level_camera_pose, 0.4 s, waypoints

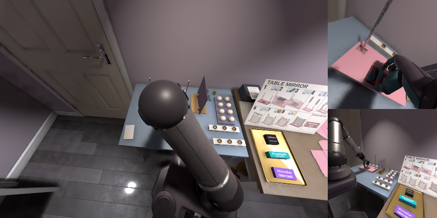R 15 689 457, 0 100 0, 9 0 100, 29, tips 15 15 124, 15 74 125, 6 45 63, -10 42 56, -22 41 51. Base. Camera 745, 0 85 53, 100 0 0
R504672364500600500509500600029t500500500i500500500m500500500r500500500l500500500 B500500500

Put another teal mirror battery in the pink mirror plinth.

R504674365500600499509501600014t501516498i501487498l501499501
